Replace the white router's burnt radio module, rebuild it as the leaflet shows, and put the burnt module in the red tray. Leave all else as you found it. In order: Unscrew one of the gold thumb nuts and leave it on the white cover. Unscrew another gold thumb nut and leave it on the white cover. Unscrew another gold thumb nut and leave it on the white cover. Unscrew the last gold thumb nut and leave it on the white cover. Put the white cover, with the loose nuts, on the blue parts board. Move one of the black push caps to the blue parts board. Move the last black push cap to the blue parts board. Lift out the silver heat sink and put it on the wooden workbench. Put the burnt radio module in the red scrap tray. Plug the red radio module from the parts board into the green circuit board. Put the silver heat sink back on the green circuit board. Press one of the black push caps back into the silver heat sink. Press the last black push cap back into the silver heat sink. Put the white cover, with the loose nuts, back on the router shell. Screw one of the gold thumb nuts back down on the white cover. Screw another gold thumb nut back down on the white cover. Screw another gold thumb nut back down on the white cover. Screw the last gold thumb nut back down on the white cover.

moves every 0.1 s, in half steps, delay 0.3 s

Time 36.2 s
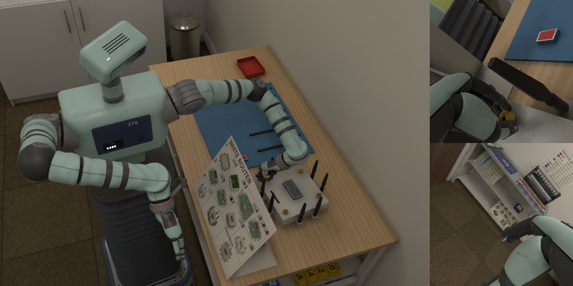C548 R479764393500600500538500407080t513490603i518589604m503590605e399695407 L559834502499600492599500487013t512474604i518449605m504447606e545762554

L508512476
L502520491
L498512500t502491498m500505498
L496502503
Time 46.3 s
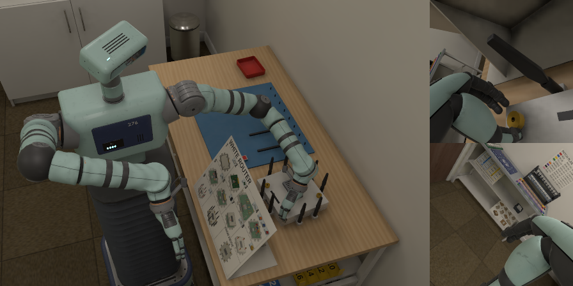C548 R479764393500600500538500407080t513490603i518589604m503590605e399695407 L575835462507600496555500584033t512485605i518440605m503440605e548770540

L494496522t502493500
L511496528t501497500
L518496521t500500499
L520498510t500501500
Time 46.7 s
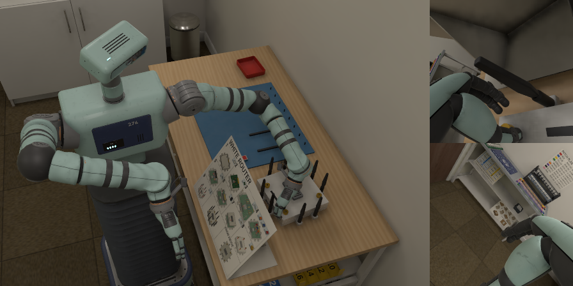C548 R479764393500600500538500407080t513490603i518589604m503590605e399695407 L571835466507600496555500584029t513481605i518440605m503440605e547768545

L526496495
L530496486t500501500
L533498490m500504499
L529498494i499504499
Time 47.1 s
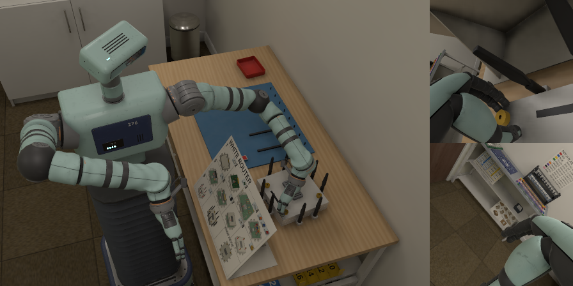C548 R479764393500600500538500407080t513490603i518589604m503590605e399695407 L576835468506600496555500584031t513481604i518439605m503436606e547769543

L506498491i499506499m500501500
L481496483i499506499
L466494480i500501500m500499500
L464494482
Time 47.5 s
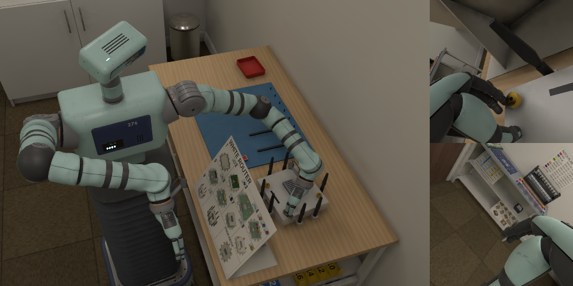C548 R479764393500600500538500407080t513490603i518589604m503590605e399695407 L581835465506600496555500584029t513482604i518439605m503440605e549770538

L465496496
L467496510i500499500
L472496513t502496500
L478496514t503494500
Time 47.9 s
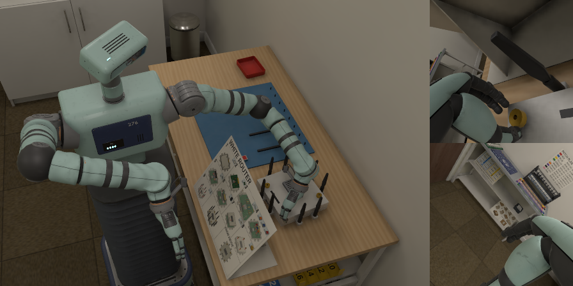C548 R479764393500600500538500407080t513490603i518589604m503590605e399695407 L575835462507600496555499584033t511485604i518441605m503439605e548770540

L494496522t502493500
L509496529t500497500
L519496523t499500500
L522498510
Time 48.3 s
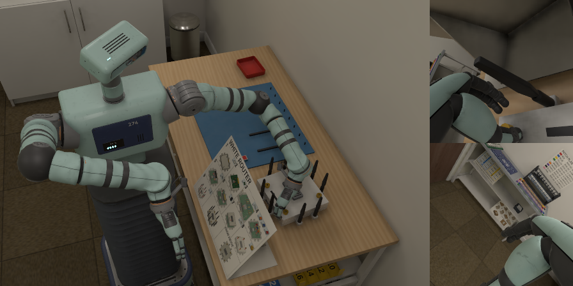C548 R479764393500600500538500407080t513490603i518589604m503590605e399695407 L571835466507600496555500584029t513481605i518440605m503439605e547769545

L526498495t500501500
L530496486t500501500m500503500
L532496488
L529498494
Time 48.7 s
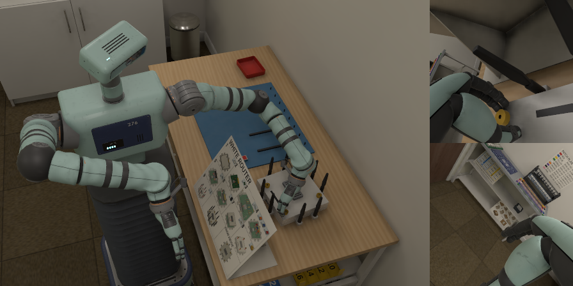C548 R479764393500600500538500407080t513490603i518589604m503590605e399695407 L576835468506600496555500584031t512481605i518439605m503436606e547769543

L506498491i500506500
L481496483i500505500
L466494480i500501500m500499500
L464494482
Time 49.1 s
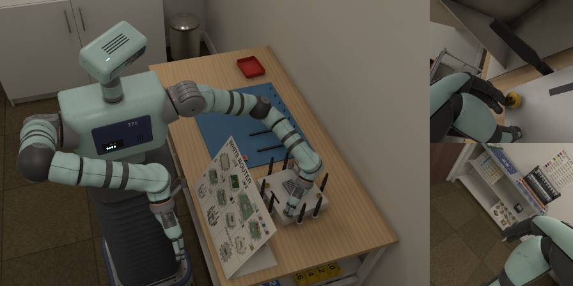C548 R479764393500600500538500407080t513490603i518589604m503590605e399695407 L581835465506600496555500584029t513482605i518440605m504440606e549771538

L465496496
L467496510i500499500
L472496513
L478496514t504494500
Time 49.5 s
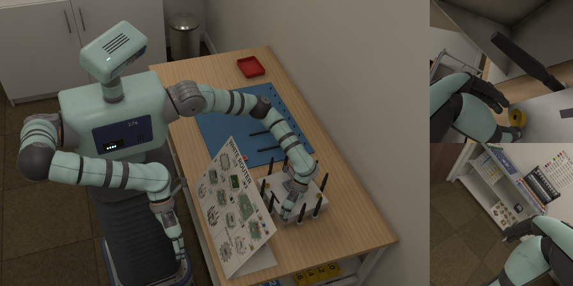C548 R479764393500600500538500407080t513490603i518589604m503590605e399695407 L575835462507600496555499584033t511485605i518440605m503439606e548770540

L494496522t503493499
L509496529t501496500
L518498521t500499500
L522498510t499501500
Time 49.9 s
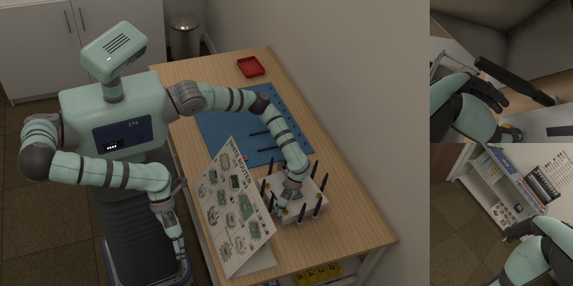C548 R479764393500600500538500407080t513490603i518589604m503590605e399695407 L571835466507600496555500584030t513482605i518440605m503439606e547769545

L526496495
L528496487m500503499
L531496490
L529496494i499504500
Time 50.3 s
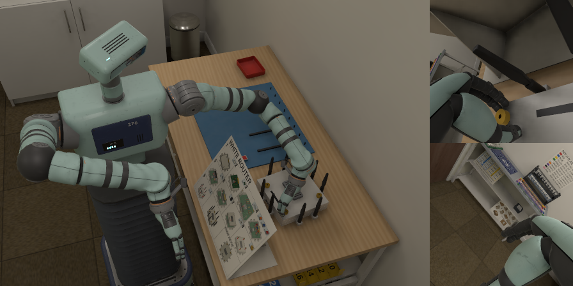C548 R479764393500600500538500407080t513490603i518589604m503590605e399695407 L576835468506600496555500584031t513481604i518439605m503436606e547770543

L506496491
L481496483i500505499
L468496480i500501499
L464496482e502496502
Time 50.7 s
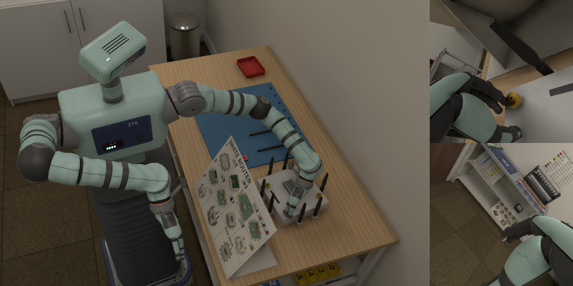C548 R479764393500600500538500407080t513490603i518589604m503590605e399695407 L581835465506600496555500584029t513481604i517439606m504440605e549771538

L465496496i500499500
L467496510
L470496516t503497500
L478494514t504494499
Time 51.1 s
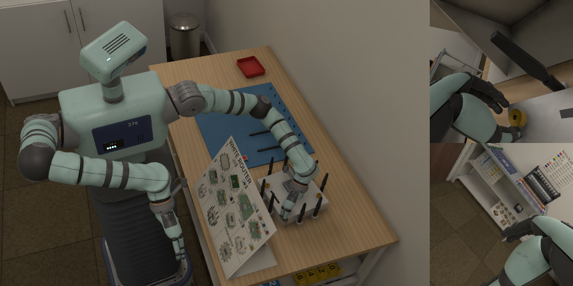C548 R479764393500600500538500407080t513490603i518589604m503590605e399695407 L575835462507600496555499584032t510485605i518440605m504440605e549770540

L494494520t503493499
L509496527t501497500
L519498523t500500501
L523498512
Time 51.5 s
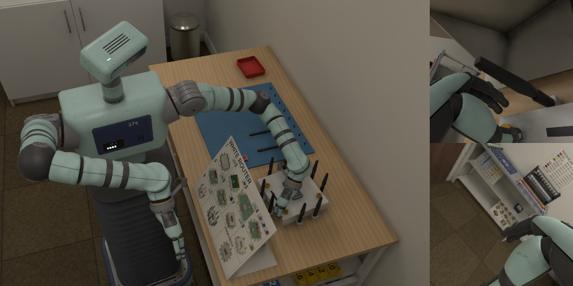C548 R479764393500600500538500407080t513490603i518589604m503590605e399695407 L571835466507600496555500584029t513482604i518440605m504440605e547768545

L526496495
L530498486
L533498490
L529496494
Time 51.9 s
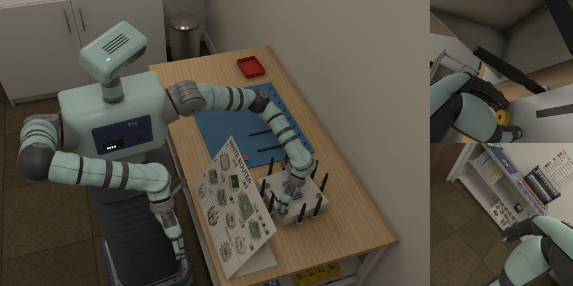C548 R479764393500600500538500407080t513490603i518589604m503590605e399695407 L577835467506600496555500584031t513482605i518438605m504438606e548769543

L506496491i500505500
L481496483i500505500
L468496480i500501500
L464496480
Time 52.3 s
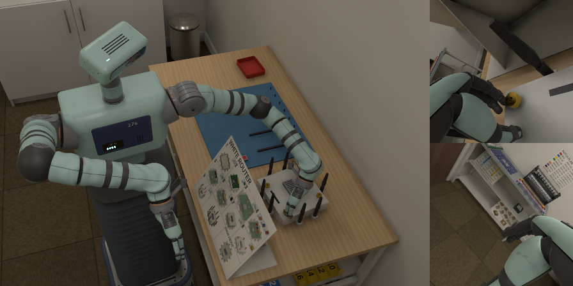C548 R479764393500600500538500407080t513490603i518589604m503590605e399695407 L581835465506600496555500584030t513482605i518439605m504440605e549770539

L464496494i500499500
L468496512t500500499
L470496516t503496499
L480494512t503493499
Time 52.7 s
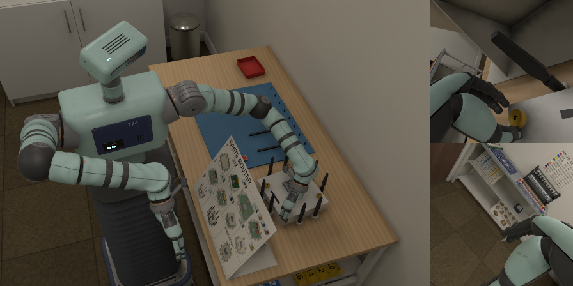C548 R479764393500600500538500407080t513490603i518589604m503590605e399695407 L575835462507600496555499584033t510486605i518440605m504440605e548770540

L504494511t503493499
L526496509t501496500
L523498506t500500501
Lt499501500
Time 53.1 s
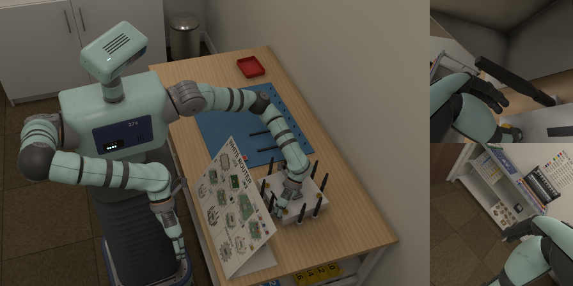C548 R479764393500600500538500407080t513490603i518589604m503590605e399695407 L572835465507600496555500584029t513481604i518440605m504440605e548769543

hold
hold
L497494484
L497494472
